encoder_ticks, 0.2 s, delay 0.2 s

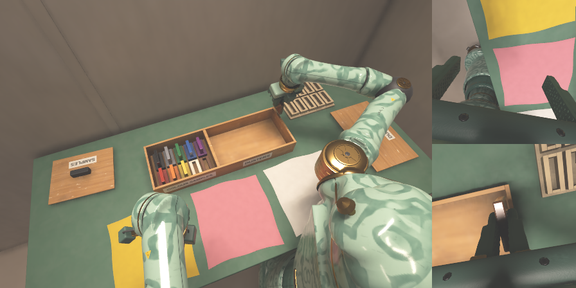R joints 99 133 -80 127 118 -108 94, 204 -592 147, 9 -23 -97, -91 -42 1, 12. L joints 133 4 -101 81 156 -106 106, 474 -32 256, 0 0 -100, 0 -100 0, 110. Torso joints 247. Base. Camera 356 78 870, 8 -54 -84, -99 -9 -4
3179,3559,1137,3496,3394,818,3119,12,3560,2096,894,2966,3819,844,3253,110,247,0,0,2048

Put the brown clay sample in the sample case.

3087,3386,1212,3565,3406,803,3376,9,3560,2096,894,2966,3819,844,3253,110,247,0,0,2048
